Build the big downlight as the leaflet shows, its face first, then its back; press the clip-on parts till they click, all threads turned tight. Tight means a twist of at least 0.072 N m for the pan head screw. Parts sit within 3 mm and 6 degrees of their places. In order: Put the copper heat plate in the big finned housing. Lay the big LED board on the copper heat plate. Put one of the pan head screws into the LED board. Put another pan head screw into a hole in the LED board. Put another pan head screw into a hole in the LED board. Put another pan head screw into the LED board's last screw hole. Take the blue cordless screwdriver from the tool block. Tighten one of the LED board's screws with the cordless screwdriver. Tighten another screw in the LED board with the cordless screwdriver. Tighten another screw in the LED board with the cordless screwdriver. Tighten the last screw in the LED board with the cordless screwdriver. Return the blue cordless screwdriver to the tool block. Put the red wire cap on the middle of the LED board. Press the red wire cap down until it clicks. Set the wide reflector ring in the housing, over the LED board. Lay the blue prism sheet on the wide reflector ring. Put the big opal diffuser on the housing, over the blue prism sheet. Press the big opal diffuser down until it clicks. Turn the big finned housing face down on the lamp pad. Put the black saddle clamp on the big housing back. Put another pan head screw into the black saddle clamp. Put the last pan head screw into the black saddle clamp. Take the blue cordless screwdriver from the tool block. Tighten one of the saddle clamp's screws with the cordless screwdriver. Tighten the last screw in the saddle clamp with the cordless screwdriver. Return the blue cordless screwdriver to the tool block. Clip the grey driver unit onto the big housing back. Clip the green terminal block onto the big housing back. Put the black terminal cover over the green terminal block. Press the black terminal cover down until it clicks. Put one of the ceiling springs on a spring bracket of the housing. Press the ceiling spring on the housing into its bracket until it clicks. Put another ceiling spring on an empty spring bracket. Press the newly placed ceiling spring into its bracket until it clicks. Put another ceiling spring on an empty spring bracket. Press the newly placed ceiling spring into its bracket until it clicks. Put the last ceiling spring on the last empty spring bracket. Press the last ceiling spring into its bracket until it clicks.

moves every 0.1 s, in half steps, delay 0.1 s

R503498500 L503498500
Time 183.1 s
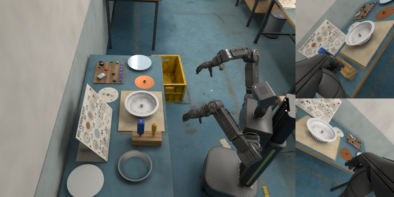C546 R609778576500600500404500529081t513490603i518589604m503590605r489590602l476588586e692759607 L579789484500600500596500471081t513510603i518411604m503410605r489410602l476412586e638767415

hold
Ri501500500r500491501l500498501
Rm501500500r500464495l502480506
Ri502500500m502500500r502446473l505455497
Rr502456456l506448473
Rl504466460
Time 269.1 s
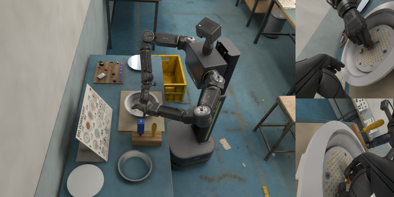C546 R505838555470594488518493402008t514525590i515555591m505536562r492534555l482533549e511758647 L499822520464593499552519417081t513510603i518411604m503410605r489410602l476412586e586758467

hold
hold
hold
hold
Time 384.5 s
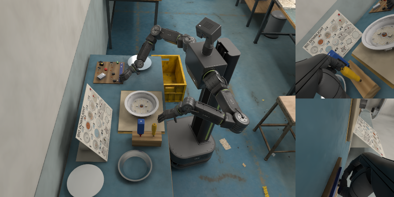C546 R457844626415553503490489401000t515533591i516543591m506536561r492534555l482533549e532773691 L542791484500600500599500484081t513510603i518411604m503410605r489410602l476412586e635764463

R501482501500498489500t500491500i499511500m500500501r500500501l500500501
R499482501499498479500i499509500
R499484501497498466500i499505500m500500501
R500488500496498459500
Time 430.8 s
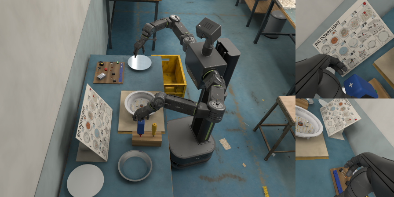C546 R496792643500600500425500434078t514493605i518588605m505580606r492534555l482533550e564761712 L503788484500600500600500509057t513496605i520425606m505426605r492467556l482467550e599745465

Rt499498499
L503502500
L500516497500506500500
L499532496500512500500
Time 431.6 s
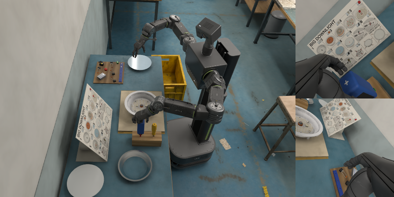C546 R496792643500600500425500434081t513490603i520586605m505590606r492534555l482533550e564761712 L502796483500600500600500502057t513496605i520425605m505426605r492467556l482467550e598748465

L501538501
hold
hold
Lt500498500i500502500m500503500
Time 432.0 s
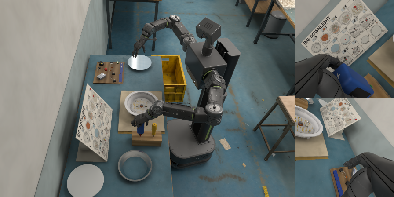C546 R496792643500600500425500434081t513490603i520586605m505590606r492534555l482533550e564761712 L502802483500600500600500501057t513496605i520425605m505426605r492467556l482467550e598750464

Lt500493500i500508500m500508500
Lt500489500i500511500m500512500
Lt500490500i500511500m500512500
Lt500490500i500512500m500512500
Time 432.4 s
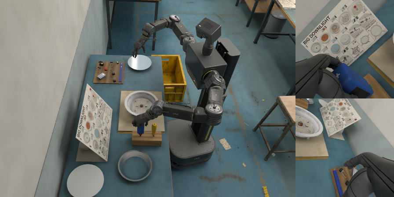C546 R496792643500600500425500434081t513490603i520586605m505590606r492534555l482533550e564761712 L502802483500600500600500501041t513488605i520434606m505435605r492467556l482467550e598750464

Lt500496499i500502499m500502499
Lt501481496i499507498m500507497r500499498l500500498
Lt502473493i499509497m500510495r500500497
Lt502475494i499510498
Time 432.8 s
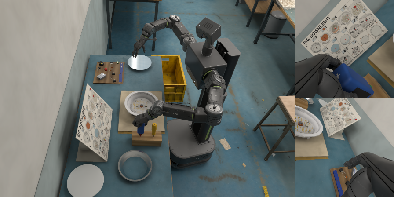C546 R496792643500600500425500434081t513490603i520586605m505590606r492534555l482533550e564761712 L502802483500600500600500501037t513486604i520437605m506437605r492466554l482467549e598750464

Lt502474493i499514497m499514496r500500498l501500498
Lr500500498
Lr500500498l501500498
Lr500500498l500500498
L503498500
Lr500500498l500500498
hold
Lr500500498l500499498
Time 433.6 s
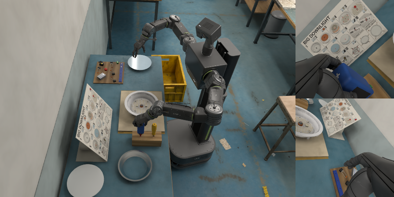C546 R496792643500600500425500434081t513490603i520587605m505590606r492534555l482533550e564761712 L502802483500600500600500501036t513486605i520437605m505437605r492467549l482467544e598750464

hold
hold
hold
Lr500499499l500499499
hold
hold
hold
Lr500499500
hold
hold
hold
Lr499499499
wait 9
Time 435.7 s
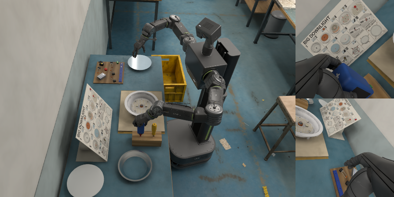C546 R496792643500600500425500434081t513490603i520588605m505590606r492534555l482533550e564761712 L502802483500600500600500501036t513486605i520437605m505437605r491464547l482465542e598750464

R504508484499492501500t500509502i500496501m500496500 L503484500
R506516463499484501500t500515502i500490501m500491500 L503468500
R511530435497474503500t500516501i500489500m500489500 L501444501t502472492m500514495e501476504
R513538414496466504500t500512500m500489500 L501424501t502469490i498516496m500516494
R514546398494460506500t500509500i500493499m500489500 L501408501t502466489i498518496m500518494
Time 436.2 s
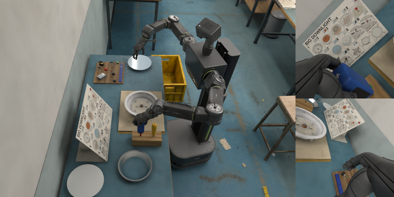C546 R497795635499600499432499427061t513504605i520576606m505580606r492534555l482533550e558762710 L502797483500600500600500501036t513486605i520437605m505437605r491464547l482465542e598747465

R517550390493456504500t500506500i500489500m500488500 L503406506500502500500t503464487m499519493
R517552387493454504500t500505500i500499500m500498500e419518456 L510418530500508500500
R517552384492454503500t500506500i500501500r499500499l500500499 L516436561500516500500i498518495
R515552385492454503500t500501500i500498500m500497500r499500500l501500500 L521452592500522500500
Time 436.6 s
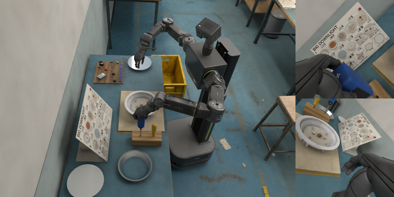C546 R499804617497600495452495412046t513512605i520570606m505570606r492534555l482533550e545766703 L502783485500600500600500498036t512486605i520437605m506437605r491464547l482465542e599743466

R515552385492454503500t500501500 L527462612500526500500e490476510
R515552385492454503500r500500501 L530472623500528500500e484474513
R515552385492456503500i500500499m500499500 L531480627500530500500e480474514
R515548394492458503500t500503499i500499499m500499499r500500499l500500499 L530488629501530499500e473476516
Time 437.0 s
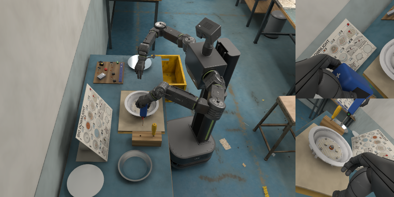C546 R501813597498600491477491403041t513514605i520567606m505567606r491534555l483533550e532771691 L506777503500600500599500484036t512486605i520437605m505437605r491464547l482465542e597739467

R514544404493462501500t500500499i500498500m500498500r501500500l499500500 L531494627501530499500e468478518
R511534424493470501500t500502500m500498500r500500499 L531504627501530499500e463480520
R508526446496478501500t500501500m500498500r500500499l500500499 L531516624501530499500e459484521
R506512469t500499500m500499500r500500501l501500500 L527532612503528500500e458492520
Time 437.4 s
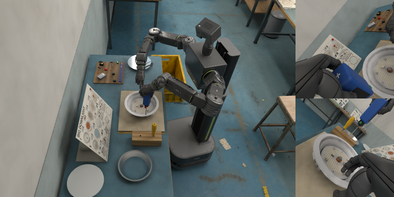C546 R502820581500599487498487401037t513515604i520565605m505565605r492534555l482533550e524776680 L511777524500600499594500467036t512486605i520437605m505437605r491464547l482465542e591736471

Rr500500501 L523544593503526500500
Rt500498500 L517548562503520500500
L510544535500514500500
L507530516500508500500
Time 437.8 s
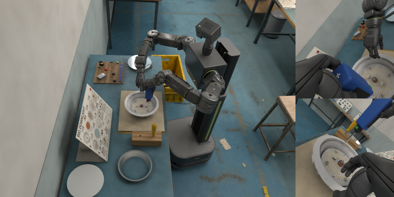C546 R503821579500599486502486401038t513514604i520565605m505564605r492534556l482533550e523777678 L514784539500600500589500454036t512486605i520437605m505437605r491464547l482465542e586736473

hold
hold
hold
hold
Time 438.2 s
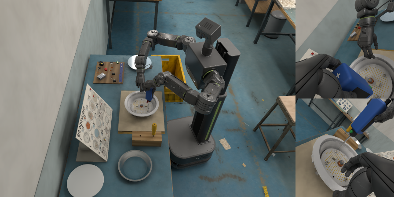C546 R503821579500599486502486401038t513514604i520565605m505564605r492534556l482533550e523777678 L515787540500600500588500452036t512486605i520437605m505437605r491464547l482465542e585737473

R501516501 L500496500503500500500
R501532501 L499496499504500499500
R501542501 L497498497506500497500
R501538501 L497498497
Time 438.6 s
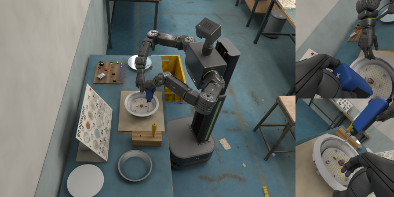C546 R503824579500599486502486401038t513514604i520565605m505564605r492534556l482533550e523779678 L514787540501600501588500452036t512486605i520437605m505437605r491464547l482465542e585738472

R501526501
hold
hold
R503500500t500502500i500497500m500497500
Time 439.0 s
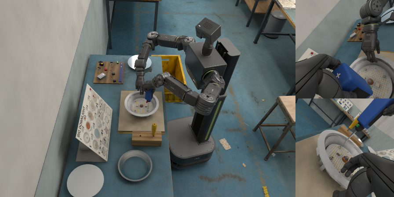C546 R503829579500599486502486401038t513514604i520565605m505564605r492534556l482533550e523780678 L514787539502600503588500452036t512486605i520437605m505437605r491464547l482465542e585738472

Rt500505500i500495500m500495500
Ri500495500m500495500
Rt500504500i500495500m500495500
Rt500503500i500495500m500495500
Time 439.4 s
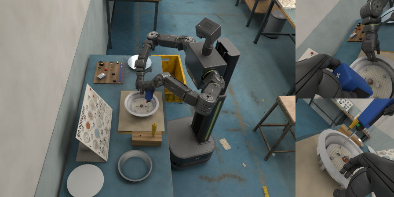C546 R503829579500599486502486401029t513518604i520560605m505560605r492534556l482533550e523780678 L514787539502600503588500452036t512486605i520437605m505437605r491464547l482465542e585738472

Rt500503500i500495500m500495500
Rt500503500i500495500m500499500
Rt500504500i500495500
Rt500504500i500495500
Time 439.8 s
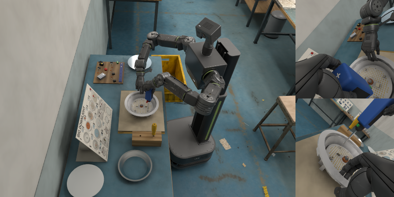C546 R503828579500599486502486401022t513521604i520555605m505556606r492534556l482533550e523780678 L514787539502600503588500452036t512486605i520437605m505437605r491464547l482465542e585738472

Rt500504500i500499500
Rt500504500
Rt500504500 Lt505465487
Rt500504500
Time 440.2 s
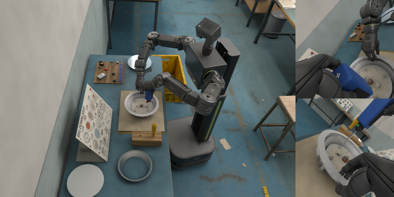C546 R503828579500599486502486401017t513526604i520554606m505557606r492534556l482533550e523780678 L514787539502600503588500452036t512486605i520437605m505437605r491464547l482465542e585738472

Rt500505499i500495499m500497499
Rt501517493i499488496m500490496r500500498l500500499
Rt503528486i498482493m500484493l500500498
Rt504531483i497480492m499483492r500500497
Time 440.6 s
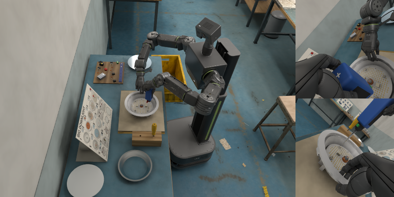C546 R502829579500599486502486401014t513528604i521554606m506556605r492534554l482533548e523780678 L514787539502600503588500452036t514486605i520437605m505438605r491464547l482465542e585738472

Rt504532483m499483492l501500498
Rr500500498l501500498
Rr500500498 Lt502465487m499518493
Rr500500498l500500498
hold
Rr500500498l500500498
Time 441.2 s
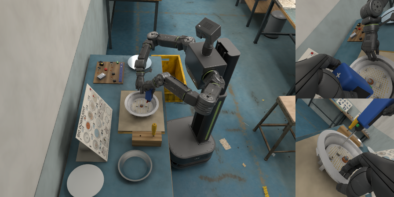C546 R503829579500599485502485401014t513528604i520554606m506555605r492534551l483533546e524780678 L514787539502600503588500452036t514486604i520437605m505438605r491464547l482465542e585738472

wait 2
Rt505531483r500501498l500501499 L501500501
L500504503
L501510504
L503512503t501465488
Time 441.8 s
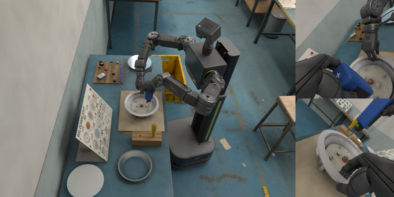C546 R503829579500599485502485401014t513528604i521554606m506556605r492534548l482534544e524780678 L514788539502600503588500452036t514486604i520437605m505438605r491464547l482465542e585739472

L503514503
Rr499501499l500501499 L504514501
L504514501
L504516501
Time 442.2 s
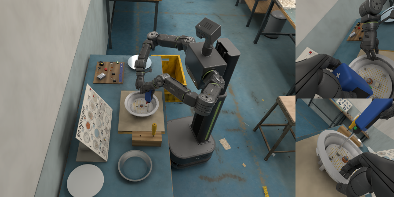C546 R503829579500599485502485401014t513528604i521554606m506556605r492535547l482535543e524780678 L514790540501600503588500452036t512486604i520438605m505438605r491464547l482465542e585739472

hold
L503512500
L501510499
hold
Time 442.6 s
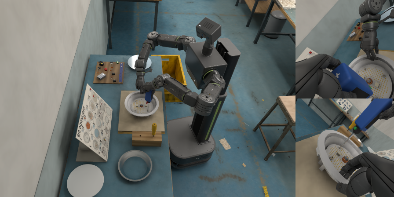C546 R503829579500599485502485401014t513528604i520554606m506556605r491535547l482535543e524780678 L514790540501600502588500452036t512486604i520438605m505438605r491464547l482465542e584740472

hold
hold
hold
hold
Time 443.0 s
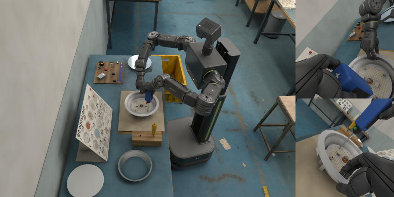C546 R503829579500599485502485401014t513528604i520554606m506555605r491535547l482535543e524780678 L514790540501600502588500452036t512486604i520438605m505438605r491464547l482465542e584740472

hold
hold
hold
hold
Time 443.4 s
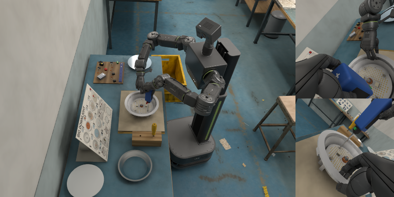C546 R503829579500599485502485401014t513528604i521554606m506555605r491535547l482535543e524780678 L514790540501600502588500452036t512486604i520438605m505438605r491464547l482465542e584740472

L503510500
hold
hold
hold
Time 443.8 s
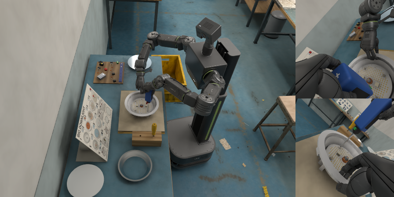C546 R503829579500599485502485401014t513528604i521554606m506555605r491535547l482535543e524780678 L514791540501600502588500452036t512486604i520438605m505438605r491464547l482465542e584740472

hold
Rt506531483m498483492r500501500 L501510501
Lt504464488
hold
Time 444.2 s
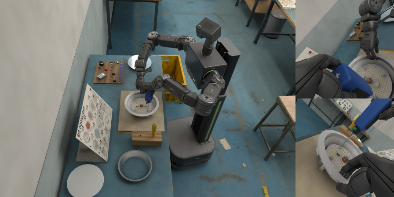C546 R503829579500599485502485401014t513528604i520554606m506555605r491536547l482535543e524780678 L514791540501600502588500452036t512486604i520438605m505438605r491464547l482465542e584740472

hold
L503510500
hold
hold
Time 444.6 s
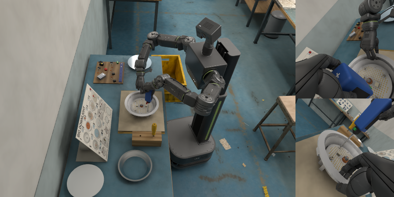C546 R503829579500599485502485401014t513528604i520554606m506555605r491536547l482535543e524780678 L514791540501600502588500452036t513486604i520438605m505438605r491464547l482465542e584740472

hold
L503510500
hold
hold
